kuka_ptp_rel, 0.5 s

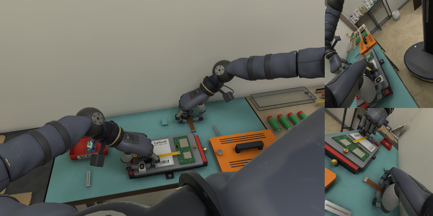R joints 68 32 -92 69 113 -43 -59, 581 -91 -3, 1 6 -100, 20 98 6, 9, tips 18 30 107, 18 64 108, 6 43 74, -10 40 66, -21 39 60. L joints 68 47 -94 97 108 -53 -68, 444 130 22, 0 0 -100, 24 97 0, 7, tips 19 -31 106, 19 -61 108, 6 -45 63, -10 -43 56, -22 -41 51. Torso joints 755. Base. Camera 19 194 608, 72 -24 -65, -36 -93 -6

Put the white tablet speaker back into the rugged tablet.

R: PTP_REL {A1 -0.14, A2 -0.38, A3 0.22, A4 -0.86, A5 0.34, A6 -0.38, A7 -0.55}
R: GRIP(10.5)
L: PTP_REL {A1 -1.51, A2 -1.04, A3 0.08, A4 -2.15, A5 0.00, A6 0.45, A7 -1.57}
L: GRIP(0.0)
